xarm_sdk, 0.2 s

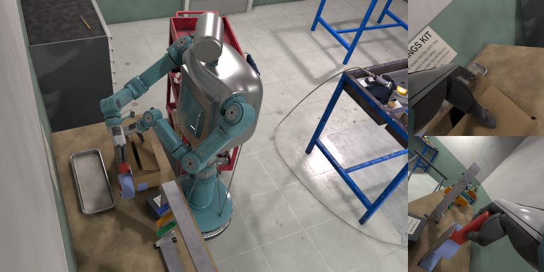R 508 120 322, 9 36 -93, 18 91 37, 16, tips 15 31 124, 24 61 126, 4 63 125. L 393 -107 148, -2 -8 -100, -93 36 -1, 96, tips 15 13 123, 22 -110 123, 4 -109 124. Base. Camera 775 1049 1526, -39 -55 -73, -87 47 11
right.set_servo_cartesian([507.7, 120.0, 322.5, 158.5, 0.8, 168.3])
right.set_gripper_position(142)
right.move_thumb(15.1, 31.0, 124.2)
right.move_index(23.5, 61.1, 125.7)
right.move_middle(4.1, 62.9, 125.1)
left.set_servo_cartesian([392.8, -107.3, 148.2, -179.3, -4.5, -111.2])
left.set_gripper_position(850)
left.move_thumb(15.4, 13.3, 122.7)
left.move_index(21.7, -109.7, 122.7)
left.move_middle(4.2, -109.3, 124.3)
base.move(0.0, 0.0, 0.0)

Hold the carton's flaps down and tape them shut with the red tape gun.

right.set_servo_cartesian([476.9, 134.2, 322.7, 161.6, 0.4, 175.2])
right.set_gripper_position(5)
right.move_thumb(19.8, 67.7, 106.4)
right.move_index(19.7, 35.6, 113.7)
right.move_middle(4.4, 49.9, 119.9)
left.set_servo_cartesian([390.4, -106.3, 137.4, -180.1, -4.0, -111.2])
left.set_gripper_position(816)
left.move_thumb(15.4, 11.3, 123.3)
left.move_index(21.6, -105.0, 124.3)
left.move_middle(4.3, -105.7, 125.2)
